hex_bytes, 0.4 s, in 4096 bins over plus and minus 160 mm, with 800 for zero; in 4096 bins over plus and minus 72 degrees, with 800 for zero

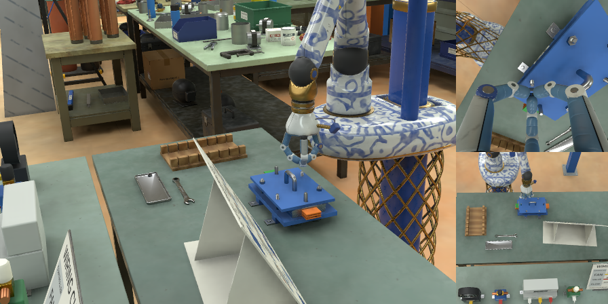R 170 609 1404, -1 100 -2, -88 -2 -48, 7, tips 0 -12 133, 10 5 133, -10 6 133. Base. Camera 703, -2 37 93, 100 5 0

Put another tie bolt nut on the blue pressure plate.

8057F68348048017F8FFF800800800800800800800800800800800800
